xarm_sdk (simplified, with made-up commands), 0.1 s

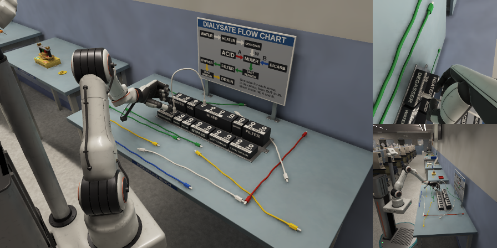R 568 454 79, 76 -46 -47, 50 86 -4, 9, tips 25 45 155, 25 89 157, 9 61 105, -14 57 93, -30 56 84. Base. Camera -53 -631 836, 44 69 -57, 82 -57 -5
arm.set_servo_cartesian([568.3, 454.1, 78.9, -175.6, 62.1, 153.8])
arm.set_gripper_position(56)
arm.move_thumb(24.5, 44.9, 154.6)
arm.move_index(25.0, 89.0, 156.7)
arm.move_middle(8.7, 61.3, 105.1)
arm.move_ring(-13.9, 57.2, 93.4)
arm.move_little(-30.4, 55.7, 84.3)
base.move(0.0, 0.0, 0.0)

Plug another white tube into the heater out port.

arm.set_servo_cartesian([549.1, 451.5, 95.6, -177.6, 61.7, 151.0])
arm.move_thumb(24.4, 45.0, 154.6)
arm.move_index(24.9, 88.4, 156.6)
arm.move_middle(8.6, 61.6, 105.5)
arm.move_ring(-14.0, 57.2, 92.7)
arm.move_little(-30.0, 55.7, 84.3)
